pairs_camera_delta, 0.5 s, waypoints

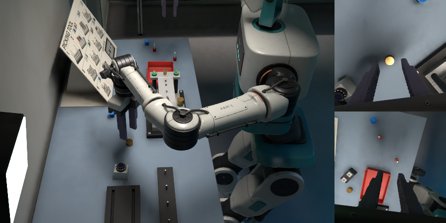R 9 -398 1613, -2 76 65, 99 -7 10, 32. L -130 64 1329, -1 76 65, 49 -57 67, 48. Base. Camera 981, 2 -76 -65

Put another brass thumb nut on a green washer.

R: position x=+0 y=+0 z=+0 | L: position x=+0 y=+34 z=+28 rotation rx=+0.1 ry=-1.3 rz=-1.1 | base forward=+0 left=+0 turn_left=+0.0
